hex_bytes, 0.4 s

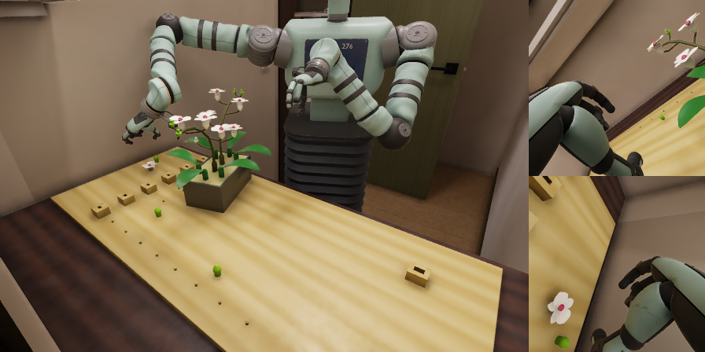R -389 343 851, -16 85 50, -92 5 -38, 39, tips 13 4 97, 13 74 97, 5 36 63. L 67 217 709, -28 88 -39, 40 48 78, 39, tips 13 -4 96, 13 -75 97, 5 -36 62. Base. Camera 474, -1 49 87, 100 3 0

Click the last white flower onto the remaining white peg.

85383DB4D90A7D6A7A83C800800800800800800800800800800800800800800800842800800800800800800800800800800800800
